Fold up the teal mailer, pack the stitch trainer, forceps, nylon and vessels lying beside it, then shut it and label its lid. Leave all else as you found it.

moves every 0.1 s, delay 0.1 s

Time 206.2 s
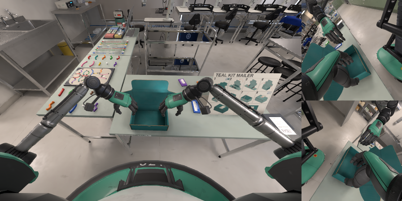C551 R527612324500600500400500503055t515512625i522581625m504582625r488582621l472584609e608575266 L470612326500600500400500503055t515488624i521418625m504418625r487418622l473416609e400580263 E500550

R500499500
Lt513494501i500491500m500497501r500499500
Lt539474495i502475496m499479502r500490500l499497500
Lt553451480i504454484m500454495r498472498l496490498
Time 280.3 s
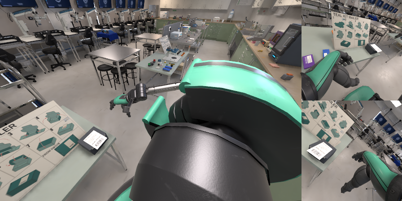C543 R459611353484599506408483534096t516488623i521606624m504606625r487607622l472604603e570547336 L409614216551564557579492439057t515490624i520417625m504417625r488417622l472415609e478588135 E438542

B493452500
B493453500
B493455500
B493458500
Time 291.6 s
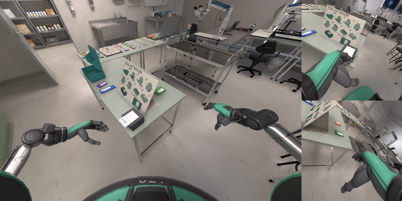C546 R584613332498599514486486598096t516488623i521606624m504606625r487607622l472604603e612572218 L443613308574564482483492402057t515490624i520417625m504417625r488417622l472415609e402587211 E500545

B518439561
B517443558
B516446554
B514450549
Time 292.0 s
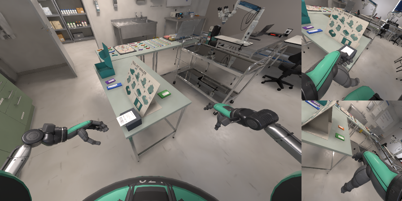C546 R584613332498599514486486598096t516488623i521606624m504606625r487607622l472604603e613572219 L443613308574564482483492402057t515490624i520417625m504417625r488417622l472415609e403587211 E500545

B512454545
B511459541
B510464536
B508469531
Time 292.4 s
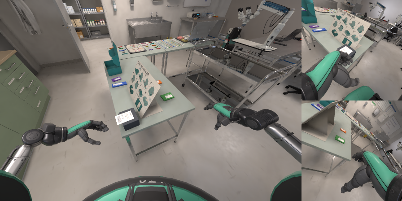C546 R584613332498599514486486598096t516488623i521606624m504606625r487607622l472604603e614572220 L443613308574564482483492402057t515490624i520417625m504417625r488417622l472415609e404587210 E500545

B507474525
B505480520
B504486514
B502491509
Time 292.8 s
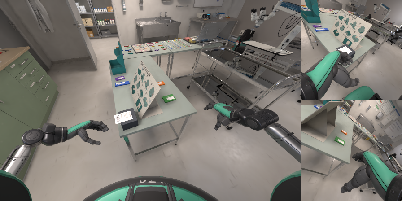C546 R584614332498599514486486598096t516488623i521606624m504606625r487607622l472604603e615571221 L443613308574564482483492402057t515490624i520417625m504417625r488417622l472415609e405587209 E500545

B501495504
B502494507
B505486515
B508476525
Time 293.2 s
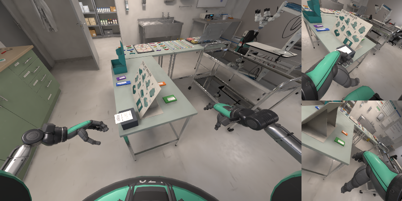C546 R585613332498599514486486598096t516488623i521606624m504606625r487607622l472604603e617572221 L444614308575564482483492402057t515490624i520417625m504417625r488417622l472415609e407587210 E500545

B511467534
B515458543
B518450552
B521445558
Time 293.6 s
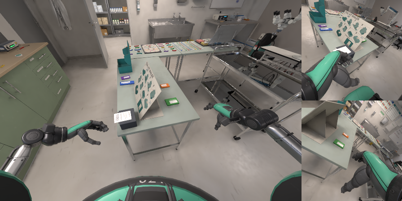C546 R584613332498599514486486598096t516488623i521606624m504606625r487607622l472604603e614572219 L444613308575564482483492402057t515490624i520417625m504417625r488417622l472415609e404587211 E500545

B523440564
B525436568
B526433571
B527432571
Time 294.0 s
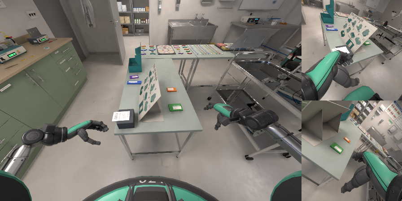C546 R584613332498599514486486598096t516488623i521606624m504606625r487607622l472604603e613572218 L444613308575564482483492402057t515490624i520417625m504417625r488417622l472415609e403587211 E500545

B526432571
B525435570
B524438567
B522442561
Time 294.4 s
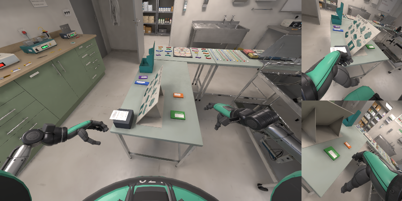C546 R584613332498599514486486598096t516488623i521606624m504606625r487607622l472604603e612572218 L443613308574564482483492402057t515490624i520417625m504417625r488417622l472415609e402587211 E500545

B520447555
B517454548
B514462540
B510471530
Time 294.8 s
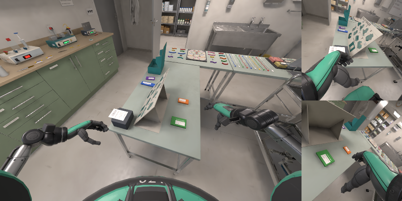C546 R584614332498599514486486598096t516488623i521606624m504606625r487607622l472604603e614571219 L443613308574564482483492402057t515490624i520417625m504417625r488417622l472415609e403587210 E500545

B506481520
B503490510
hold
hold
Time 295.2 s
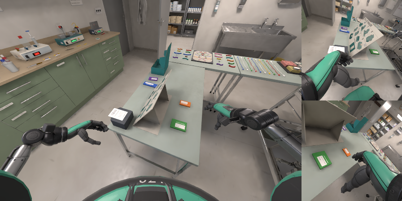C546 R584613332498599514486486598096t516488623i521606624m504606625r487607622l472604603e616572221 L443613308574564482483492402057t515490624i520417625m504417625r488417622l472415609e406587209 E500545

hold
hold
hold
hold
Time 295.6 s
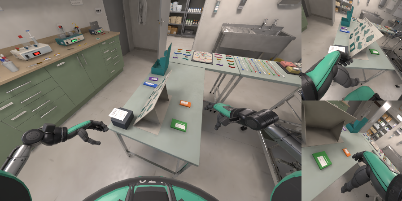C546 R584613332498599514486486598096t516488623i521606624m504606625r487607622l472604603e617572222 L444614308575564482483492402057t515490624i520417625m504417625r488417622l472415609e407587209 E500545

hold
hold
hold
R500504500e499505500 L500503500e500503500
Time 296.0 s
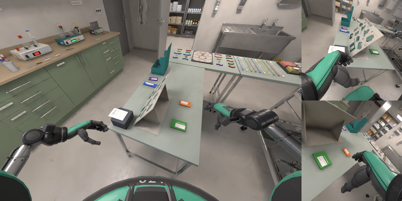C546 R584613332498599514486486598096t516488623i521606624m504606625r487607622l472604603e617572222 L444613308575564482483492402057t515490624i520417625m504417625r488417622l472415609e407587209 E500545

R500510500e497514499 L500510500e500509500
R500518500e496524499 L500518500e500517500
R500524500e495529499 L500524500e500522500
R500529500e495530499 L500529500e501524500
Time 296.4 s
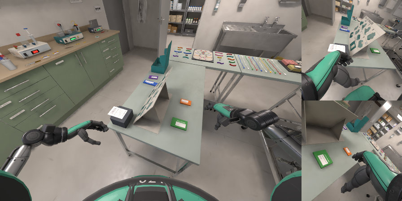C547 R584614331498599514486486598096t516488623i521606624m504606625r487607622l472604603e616571220 L443614307575564482483492402057t515490624i520417625m504417625r488417622l472415609e407585208 E500545

R500527500e496528500 L500527500e501523500
R500525500e496527500 L500525500499500500500e500522500
R500522500499500500500e497526500 L500522500e500521501
R500520500e497524501 L500520500e500520500
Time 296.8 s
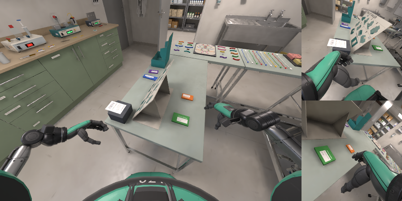C548 R584615328498599513486486598096t516488623i521606624m504606625r487607622l472604603e614573217 L444615304575564481483491402057t515490624i520417625m504417625r488417622l472415609e407584206 E500545

R500519501500500500500e497523500 L500520500e501520500
R500520500e497523499 L500520500e501519500
R500520500e497523499 L500519500e501519500
R500518500e496523499 L500518500e501519499
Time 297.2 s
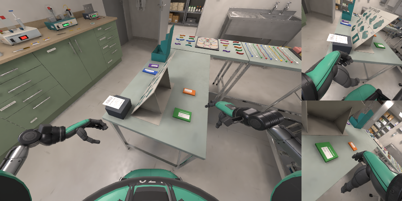C550 R584614326498599513486487598096t516488623i521606624m504606625r487607622l472604603e612573214 L444614301575564481483491402057t515490624i520417625m504417625r488417622l472415609e407583203 E500545

R500514500e497523499 L500515500501500500500e501518499
R500507500501500500500e497518499 L500508500e500513499
Re498509499 L500501500
hold
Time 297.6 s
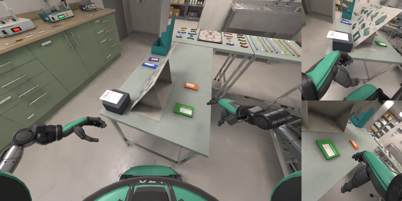C552 R584610322498599514486486598096t516488623i521606624m504606625r487607622l472604603e611574211 L444611298574564482484492402057t515490624i520417625m504417625r488417622l472415609e407582199 E500545

hold
hold
hold
hold
hold
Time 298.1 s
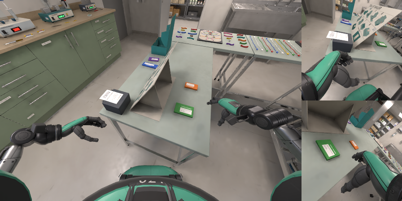C552 R584610323498599514486486598096t516488623i521606624m504606625r487607622l472604603e611575211 L444610298575564482483492402057t515490624i520417625m504417625r488417622l472415609e407582200 E500545

R498498515499503500500t499507501i500492501m500497500r500497500l500497501
R495497532498507500500t499509501i500490501m500491500r500492500l500496502
R493496545497510500500m500495500r500494500l500495502
R492496549497511500500t500504500m500495500r500495500l499498501
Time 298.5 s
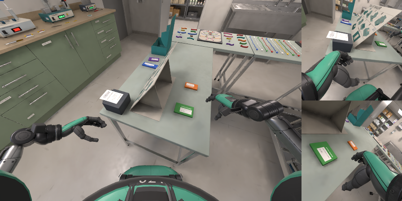C551 R583610331499599512493488599089t515495624i521597625m504601625r488601622l473598606e612576219 L444610299574564482483492402057t515490624i520417625m504417625r488417622l472415609e407582200 E500545

R493495550498511501500t500503500i500498500m500499500r500496500l499500500e487515559
R492495550498511501500t500501500i500500501m500496500e480515557
R492495550498511501500e475512557
R492495551498511500500t500499500
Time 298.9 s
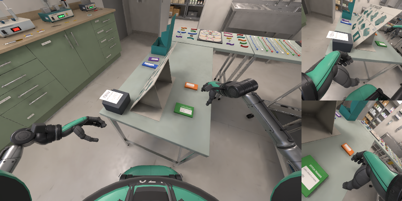C552 R580608352500600507508493599083t515498624i521596625m504597625r488597622l473595607e608582243 L444610298574564482483492402057t515490624i520417625m504417625r488417622l472415609e407582200 E500545

R491496551497511500500
R491495551497511500500
R491495551498511501500
R491496549498511501500
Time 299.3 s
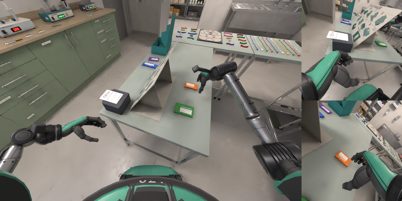C552 R577605372500600502523498597084t515498624i521596626m504596625r488596622l473595607e596582266 L444611298574564482483492402057t515490624i520417625m504417625r488417622l472415609e407582200 E500545

R491497545498510500500
R493497538499508500500
R496499523500504500500
R498500508
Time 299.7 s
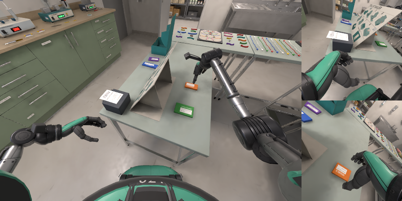C552 R574604389500600499536501593084t515498624i521596626m504596625r488596622l473595607e584575284 L444611298575564482483492402057t515490624i520417625m504417625r488417622l472415609e407582199 E500545

hold
hold
hold
hold
hold
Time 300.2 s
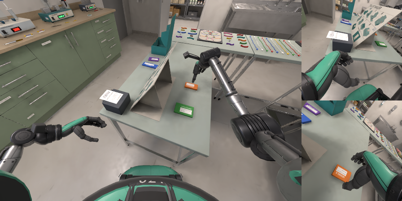C552 R573604390500600500536500593084t515498624i521596626m504596625r488596622l473595607e583574286 L444611298575564482483492402057t515490624i520417625m504417625r488417622l472415609e407582200 E500545

R500501500
hold
hold
hold
R499514501
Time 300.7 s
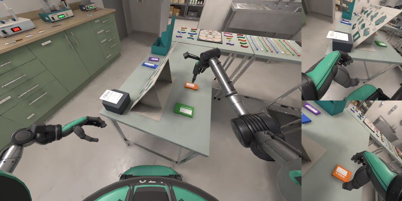C552 R573604390500600500536500593084t515498624i521596626m504596625r488596622l473595607e583574286 L444611298575564482483492402057t515490624i520417625m504417625r488417622l472415609e407582200 E500545

R499528502
R500536501
R500533502
R500529501
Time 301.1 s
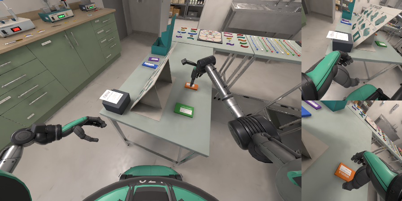C552 R573615391500600500536501593084t515498624i521596626m504596625r488596622l473595607e581576285 L444611298575564482483492402057t515490624i520417625m504417625r488417622l472415609e407582200 E500545

R500524500
R500517499
R500511500
R500506500
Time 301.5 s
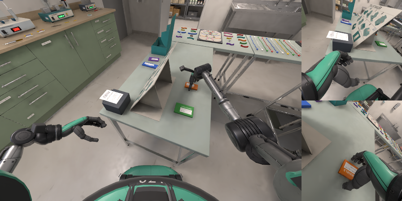C552 R573624391500600500536500593084t515498624i521596626m504596625r488596622l473595607e579578284 L444611298575564482483492402057t515490624i520417625m504417625r488417622l472415609e407582200 E500545

hold
hold
hold
Rt500504500i500499499m500497500r500497500l500496501
Rt500506500i500497499m500494500r500495500l500494502
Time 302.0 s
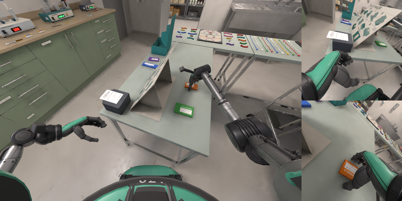C552 R573625392500600501536499593083t515498624i521596626m504595625r488596622l473594607e579578284 L444611299575564482483492402057t515490624i520417625m504417625r488417622l472415609e407582200 E500545

Rt500506500i500497499r500495500l500494502
Rt500506500i500494500r500495500l499497500
Rt500507500i500493500m500495500r500495500l499500499
Ri500493501m500495501r500495500l499501499
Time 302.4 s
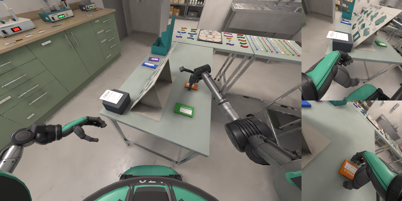C552 R573624392500600500536500593073t515503624i521591625m504592625r488590622l473584611e579578284 L444611299575564482483492402057t515490624i520417625m504417625r488417622l472415609e407582200 E500545

Rt500507500i500494500m500494500r500495500l499503498
Rt500506500i500494500r500495500l499503498
Rt500506500m500495500r500495500l499504498
Rt500506500i500495500m500495500r500495500l499508498
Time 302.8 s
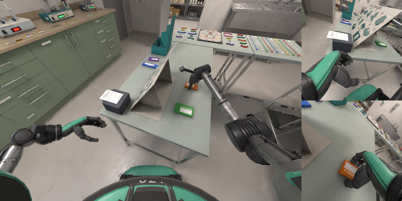C552 R573624392500600500536500593062t515508624i521584625m504586625r488584622l473582611e579578284 L444611299575564482483492402057t515490624i520417625m504417625r488417622l472415609e407582200 E500545

Ri500495500r500495500
Rt500505500i500495500m500495500r500495500
Rt500505500i500495500m500496500r500495500
Rt500500501i500495500m500496500r499500500
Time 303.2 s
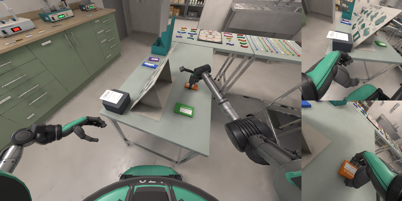C552 R573624392500600500536500593054t515511624i521580625m504581625r488579622l472590609e579578284 L444611299575564482483492402057t515490624i520417625m504417625r488417622l472415609e407582200 E500545

Ri500495500m500496500r500501500
Rt500501500i500500501m500501500r500499500
Rt500509499i500497500m500499500
Rt501517498i500494499m500498500
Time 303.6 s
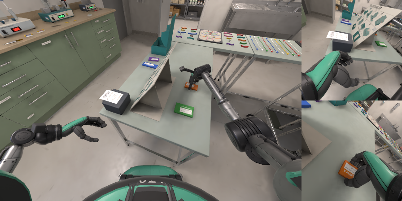C552 R573624392500600500536500593053t515511625i521578626m504579625r487578622l472590609e579578284 L444611299575564482483492402057t515490624i520417625m504417625r488417622l472415609e407582200 E500545

Rt501523496i500490498m500495499r500497499l500499500
Rt501521497
Rt501521497i500488498m500494499
Rl500498500
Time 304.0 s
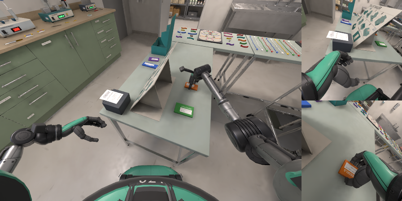C552 R573624392500600500536500593050t515514624i521579625m504579625r487578621l472589609e579578284 L444611299575564482483492402057t515490624i520417625m504417625r488417622l472415609e407582200 E500545

Rm500494499
R500501499 L503500500t500502500i501497500m500497500r500497500l500497500
R500493499l500499500 L518501501t500508500i501492500m500491500r500491500l500495500
R500483499 L535501502t500513500i500486500m500486500r500486500l500491498
R501473499 L548501502t500517500i500483500m500483500r500484500l500489496
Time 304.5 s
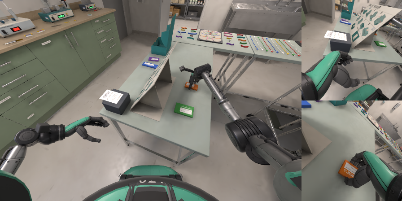C552 R573623391500600500536500593050t515513624i521578625m504578625r487578621l472587609e579578283 L448611299575564482483492402067t515494624i521412625m504412625r488412622l472410609e408582199 E500545

R503470496l500499500 L554501501t500515499m500485500r500487500l500488494
R507473488500498499500 L557502502r500492500l500490495
R511479479501496499500e522504483 L557502502t500504499i500496499r500495500
R515487472501495500500e527507475 L557501502l500499500e521517511
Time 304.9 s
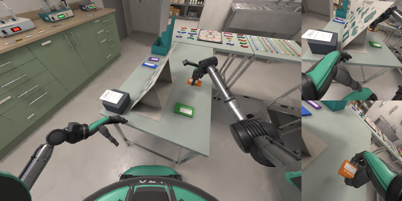C552 R575612388501600500534499594050t515513624i521578625m504578625r487578621l472585609e583578283 L470612299575564481483491402096t515511624i521397625m504395625r488396622l472397603e411586202 E500545

R517493468501495500500t500521497l500499500 L557501502501500501500l499500500e526519512
R517497467500495500500 L558500503502501504500l499500500e529521516
R517498467500495500500 L558499504503502507500l500499500e532520519
R517498467501495500500 L557497505504502510500e536520524
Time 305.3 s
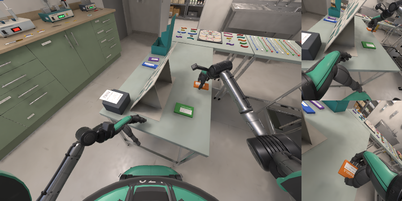C552 R582609375501600502528497596050t515513624i521578625m504578625r487578621l472584609e593581271 L494612300572567482482492402096t515511623i521394624m504394625r488394622l472397603e421593207 E500545

R518498467501494500500l500499500 L557496505505503513500e537518530
R518498467500494500500 L555495506506504516500e527516542
R518497467501495500500 L552494507507504518500e516511556
R517499467501495500500 L549494508507504518500e513506566
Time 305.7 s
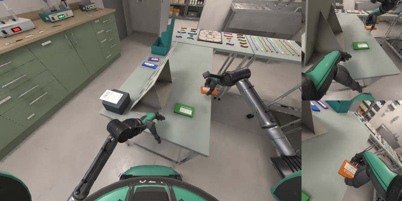C552 R589608362501600504520496598050t515513624i521578625m504578625r487578621l472583609e603581257 L516612303557581484479495402096t515512623i521394624m504394625r488394622l472396602e434601220 E500545

R517498467500494500500 L547494510507504518500e518500572
R517498467500494500500 L545493516507504518500e525492575
R517498467501495500500 L542492522507505518500e536487566
R517498467501495500500 L538490531506505517500e543481556
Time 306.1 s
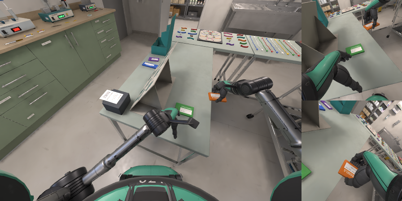C552 R596608348501600506513494599050t515513624i521578625m504578625r487578621l472583609e612578242 L535610308533594490474499403096t515512623i521394624m504394625r488394622l472396602e442601249 E500545

R517498467500495500500 L535489539506505517500e539471558
R517497468500495500500 L530488545506504516500e530459564
R517498469501495500500 L526489548506504516500e525451562
R515499473501495500500 L522490545505503514500e523451550
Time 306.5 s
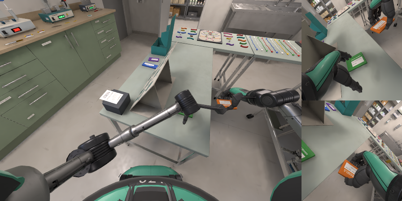C551 R603607335500600508506492600050t515513624i521578625m504578625r487578621l472583609e615574226 L548607325508600496468499405096t515512623i521394624m504394625r488394622l472396602e458590274 E500545

R512499478500496499500 L518491537505503511500e521457535
R507499487 L510494521e511474518
L503497508501501501500
hold
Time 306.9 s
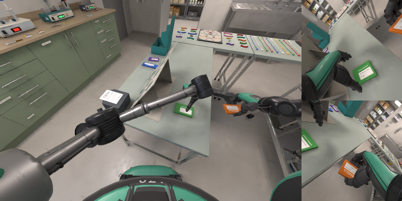C552 R607606327501600509501491600050t515513624i521578625m504578625r487578621l472583609e613574215 L553604338494600502465500406096t515512623i521394624m504394625r488394622l472396602e467573289 E500545

hold
L502514499e496499503
L503528500500501500500e494495506
L502536501500501500500e493493507
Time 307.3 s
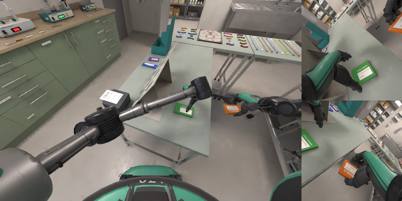C552 R608606327501600508501492600050t515513624i521578625m504578625r487578621l472583609e613573216 L554607338495600502465500406096t515512623i521394624m504394625r488394622l472396602e466572290 E500545

Rt499521497l500499500 L501534501e495493506
L500530500500501499500e497494505
L500524500e498495504
L500517499e500498502
